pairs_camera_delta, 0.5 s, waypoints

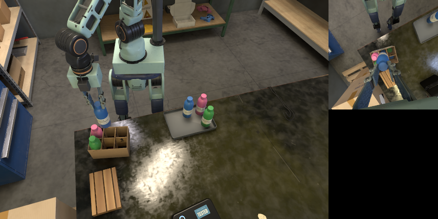R -268 -23 791, -1 60 80, 100 -5 5, 29. Base. Camera 1747, 2 -60 -80

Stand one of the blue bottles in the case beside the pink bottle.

position x=+0 y=+63 z=+79 rotation rx=-0.1 ry=+0.3 rz=-0.3 grip=-29
